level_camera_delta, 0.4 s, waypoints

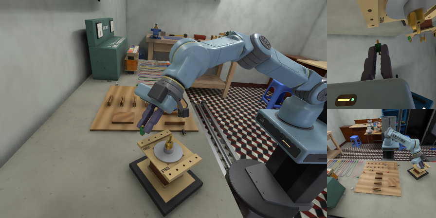R -18 224 292, -46 71 -54, 76 0 -65, 10. Base. Camera 377, 5 51 86, 100 -9 0

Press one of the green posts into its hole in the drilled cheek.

R500500501500500500490 B500497500
